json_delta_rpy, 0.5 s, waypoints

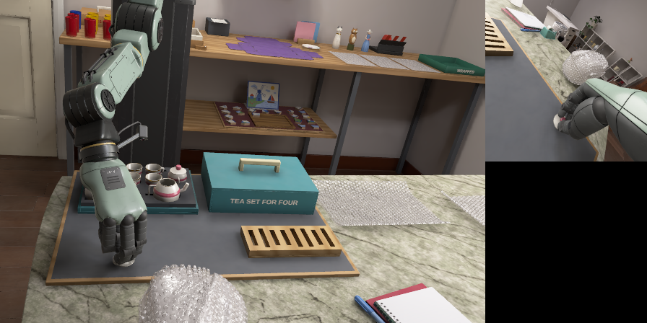R 763 -164 38, 0 0 -100, 96 29 0, 4, tips 20 43 149, 31 68 150, 8 65 150, -13 48 80. Base. Camera 1435 -238 557, -84 34 -43, 31 94 14

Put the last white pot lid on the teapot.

{"arm": {"position": {"x": -5.2, "y": 3.3, "z": 7.8}, "grip": 0.00, "thumb": {"thumb_x": 0.0, "thumb_y": 8.9, "thumb_z": -2.5}, "index": {"index_x": -1.0, "index_y": -2.0, "index_z": -1.4}, "middle": {"middle_x": 0.1, "middle_y": -1.5, "middle_z": -1.4}, "ring": {"ring_x": 0.0, "ring_y": 0.0, "ring_z": -4.8}}, "base": {"forward": 0.1, "left": 0.0, "turn_left": 0.0}}
